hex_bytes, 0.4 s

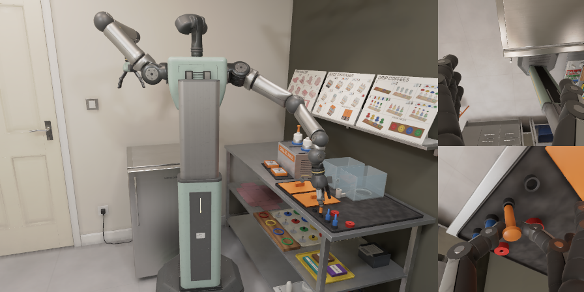R 498 653 1330, 18 98 -9, 45 0 89, 8, tips 0 -14 144, 23 84 143, 0 12 146, -23 82 144. L -555 163 1975, 0 100 0, 99 0 12, 126, tips 0 76 145, 23 -74 147, 0 -74 147, -23 -74 147. Base. Camera 728, 0 27 96, 100 -1 0

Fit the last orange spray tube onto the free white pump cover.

8A8A1453C7547FF546FFF8008008008007CD8138008008008007F3807806802801800800800000800800800800800800800800800800800800800800800
